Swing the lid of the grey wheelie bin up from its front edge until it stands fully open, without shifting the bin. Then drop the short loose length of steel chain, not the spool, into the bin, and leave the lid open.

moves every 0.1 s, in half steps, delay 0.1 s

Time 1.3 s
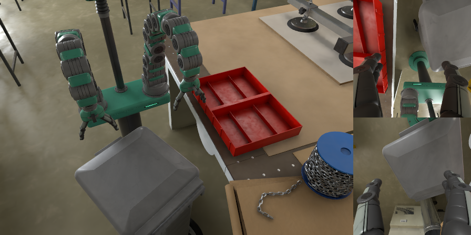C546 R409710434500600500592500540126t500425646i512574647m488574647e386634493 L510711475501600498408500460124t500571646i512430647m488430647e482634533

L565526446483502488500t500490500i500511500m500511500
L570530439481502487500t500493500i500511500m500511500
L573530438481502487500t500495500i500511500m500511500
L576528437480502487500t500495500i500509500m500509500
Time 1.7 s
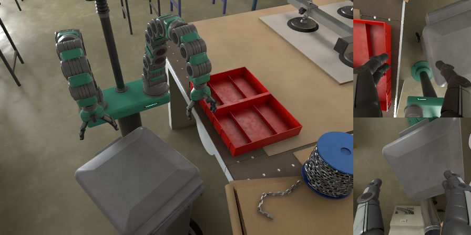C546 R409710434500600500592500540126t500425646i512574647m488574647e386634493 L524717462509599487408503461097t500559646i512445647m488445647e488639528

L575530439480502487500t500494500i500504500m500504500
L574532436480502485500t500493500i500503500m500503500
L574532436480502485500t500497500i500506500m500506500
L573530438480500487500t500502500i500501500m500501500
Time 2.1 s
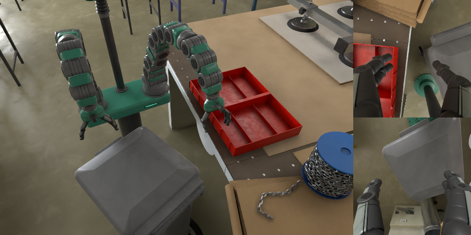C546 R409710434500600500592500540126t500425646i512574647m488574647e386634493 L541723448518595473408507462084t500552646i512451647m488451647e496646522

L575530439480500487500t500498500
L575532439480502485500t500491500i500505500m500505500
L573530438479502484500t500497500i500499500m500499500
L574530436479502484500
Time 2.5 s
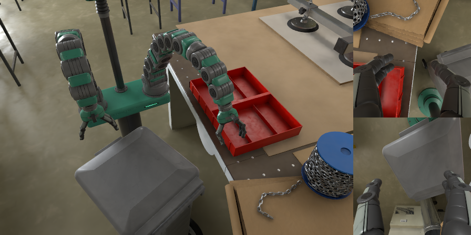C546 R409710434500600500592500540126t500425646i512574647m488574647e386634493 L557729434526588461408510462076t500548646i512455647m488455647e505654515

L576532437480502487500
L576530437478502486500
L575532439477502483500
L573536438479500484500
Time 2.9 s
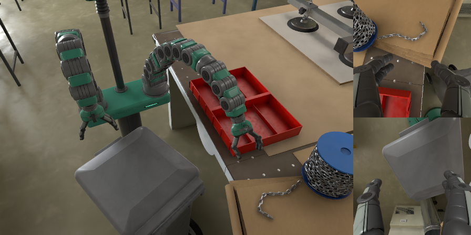C546 R409710434500600500592500540126t500425646i512574647m488574647e386634493 L574736420534579448409514462080t500549646i512452647m488452647e515665508

L573532438479500484500
L572534440479502484500
L568530445479500484500
L552528455481500487500
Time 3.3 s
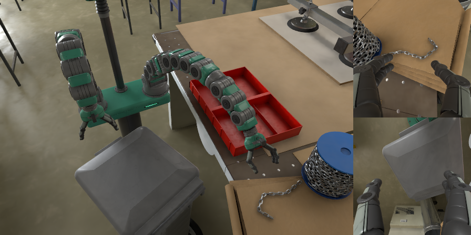C546 R409710434500600500592500540126t500425646i512574647m488574647e386634493 L590742406541566437410518460080t500550646i512452647m488452647e524680501

L535518470487500490500
L521508483
L507504494
L500500500498500499500
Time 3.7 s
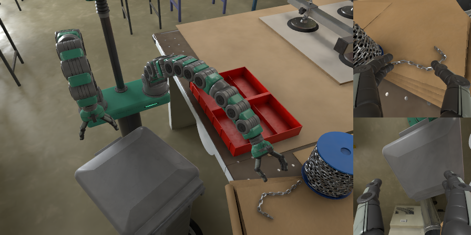C546 R409710434500600500592500540126t500425646i512574647m488574647e386634493 L597746400544559433411520459080t500550646i512452647m488452647e529690496

hold
hold
L505518483503504497500
L511536465508506497500
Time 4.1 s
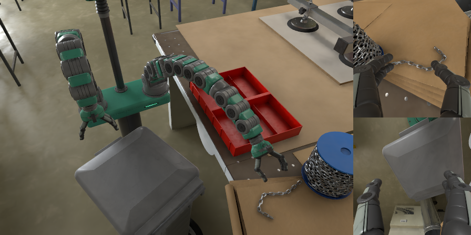C546 R409710435500600500592500540126t500425646i512574647m488574647e386634493 L597746400544559433411520459080t500550646i512452647m488452647e529690497

L515550456511508496500
L519558452510510493500
L515562456507508494500
L511562465
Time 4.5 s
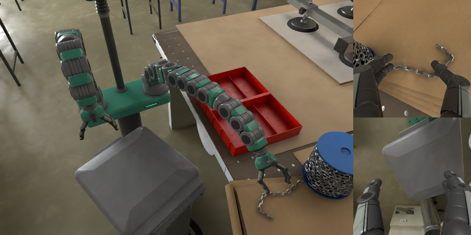C546 R409710434500600500592500540126t500425646i512574647m488574647e386634493 L601758390542563435409526467080t500550646i512452647m488452647e533705488

L504552480
L497540497
L485524515
L476508531
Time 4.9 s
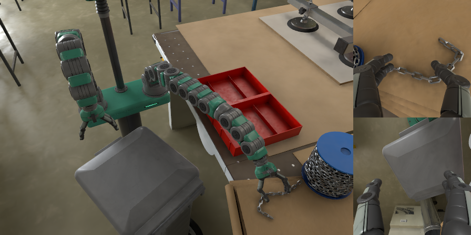C546 R409710434500600500592500540126t500425646i512574647m488574647e386634493 L601768387542563435409527467080t500549646i512452647m488452647e534717483

L470500535
L473500532t500498500i500502500m500502500
L482490521t500493495i500508494m500508494
L493480510t500489490i500511489m500511489
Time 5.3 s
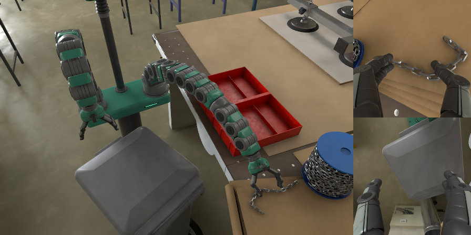C546 R409710434500600500592500540126t500425646i512574647m488574647e386634492 L595768394542562434409527467078t500548646i512453647m488453647e530705488

L498480504499490502500t500490489i500512485m500512485
L500486500497480501500t500489488i500510489m500510489
L497492497496478500500i500504494m500504494
L499492497496478500500t500494497i500500501m500500501
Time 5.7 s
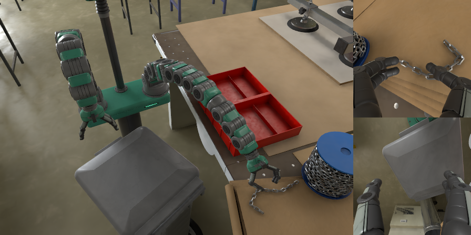C546 R409710434500600500592500540126t500425646i512574647m488574647e386634493 L594764395548562438413526459049t500534633i512468632m488468632e527702488

L499492497497478501500t500496504i500504500m500504500
L499494497497476501500t500506504i500502499m500502499e476502481
L498494499496476500500t500501498e476504481
L498494499496478500500t500496495i500504497m500504497
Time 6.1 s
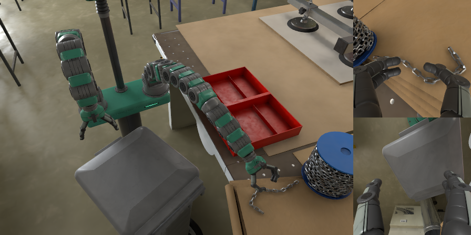C546 R409710435500600500592500540126t500425646i512574647m488574647e386634493 L595763395557561445421524444045t500533634i512471631m488471631e522702485

R500500500 L498494499497476503500t500498496i500499500m500499500
L500494500497476503500
L498494499496476500500
R500500500 L498496499496476498500i500499500m500499500
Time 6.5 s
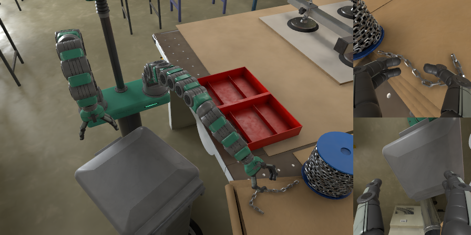C546 R409710434500600500592500540126t500425646i512574647m488574647e386634493 L594761395565560453431520430043t500531630i512471631m488471631e516704480

L498496499497478501500
L497496501497478501500
L497496501496476500500
L497502501496476500500
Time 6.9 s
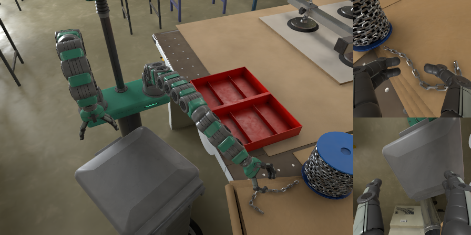C546 R409710434500600500592500540126t500425646i512574647m488574647e386634493 L594760395572559463444518419044t500531630i512470631m488470631e511708475

L500502500496480498500
L498506499498484499500
L498500499498490499500
hold
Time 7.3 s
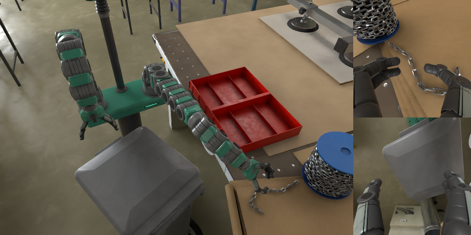C546 R409710434500600500592500540126t500425646i512574647m488574647e386634493 L594761396576558472456515412044t500531630i512470631m488470631e507716469

hold
L501500498
L501502498
L505516498500502500500
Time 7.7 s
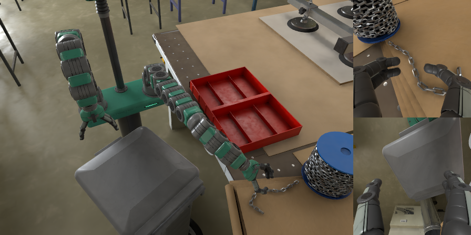C546 R409710434500600500592500540126t500425646i512574647m488574647e386634493 L594761396576558472456515411044t500531630i512470631m488470631e507717469

L511530496502504501500
L514538493502506501500
L516536494499506502500
L512532497
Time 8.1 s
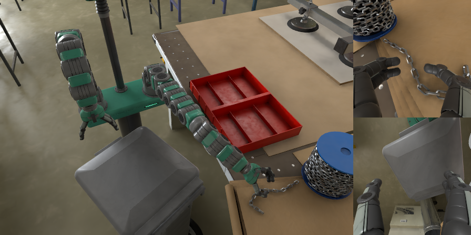C546 R409710434500600500592500540126t500425646i512574647m488574647e386634493 L596768395575559470453516413044t500531630i512470631m488470631e509722468

L510526498
L505516498
hold
hold
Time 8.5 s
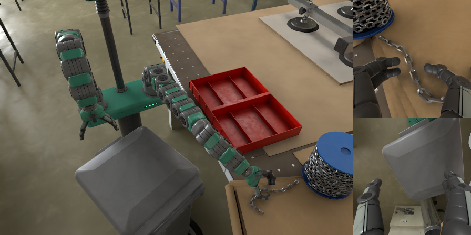C546 R409710434500600500592500540126t500425646i512574647m488574647e386634493 L598772394575559470453515413044t500531630i512470631m488470631e511726468

hold
L500504500t500498500
L500506500501500498500t500495499i500503499m500503499
L502506501t500497500i500502500m500502500
L500504500503502497500t500495500i500505500m500505500
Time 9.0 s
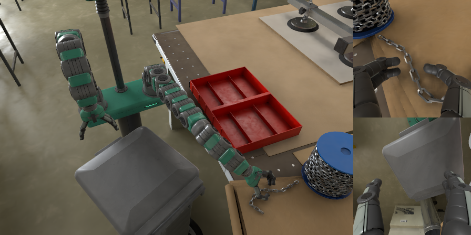C546 R409710434500600500592500540126t500425646i512574647m488574647e386634493 L598773394575559470453515413043t500530630i512470631m488470631e511727468

L498502499505504498500i500505500m500505500
L498500499505504498500i500505500m500505500
L502500501505504498500t500493500i500505500m500505500
Lt500498500i500505500m500505500
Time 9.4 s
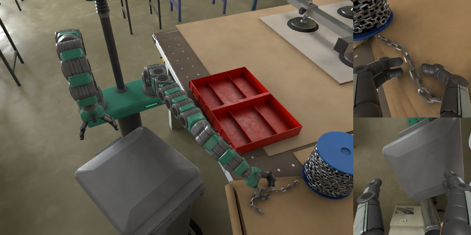C546 R409710434500600500592500540126t500425646i512574647m488574647e386634493 L598773394575559470451519415032t500525629i512476630m488476630e511727468

L500500500503502499500t500498500i500505500m500505500
Lt500498500i500505500m500505500
Li500505500m500505500
L500500500t500497500i500505500m500505500
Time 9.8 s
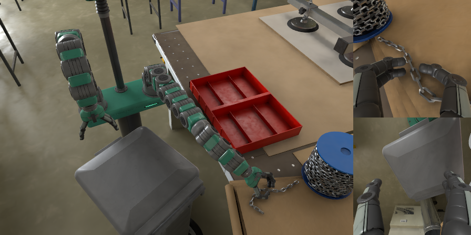C546 R409710434500600500592500540126t500425646i512574647m488574647e386634493 L598773394575559470450521416023t500522630i512481630m488482630e511727468

Lt500496499i500505500m500505500
Lt500496499i500505500m500505500
Lt500496500i500505500m500505500
Lt500501500i500505500m500499500
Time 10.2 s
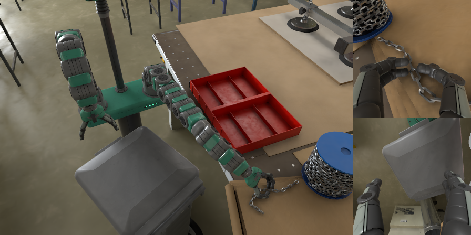C546 R409710434500600500592500540126t500425646i512574647m488574647e386634493 L598773394575559470450521416014t500518629i512487630m488487631e511727468

Li500505500m500499500
L500502500i500505500
Lt500498500i500502500m500501500
L500502500t500493497i500503498m500505498
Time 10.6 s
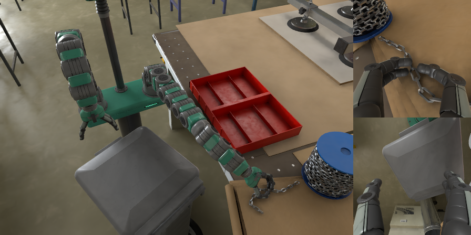C546 R409710434500600500592500540126t500425646i512574647m488574647e386634492 L598773394575559470450521416012t500518629i512493630m488486631e511727468

Lt500488494i500506495m500509495
Lt500484491i500510493m500514493
Lt500485491i500509494m500515491
Lt500487492i500506497m500516491
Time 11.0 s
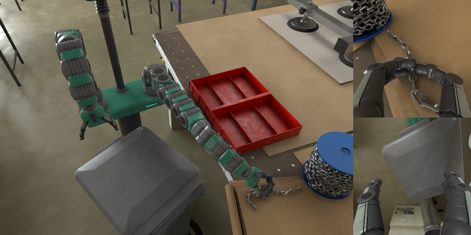C546 R409710434500600500592500540126t500425646i512574647m488574647e386634493 L598773394575559470450521416003t500513628i512501625m488486631e511727468

Lt500486492i500504499m500519490
Li500504499
Lt500485491i500504498m500520489
hold
Li500505497m500521488
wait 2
L499490502
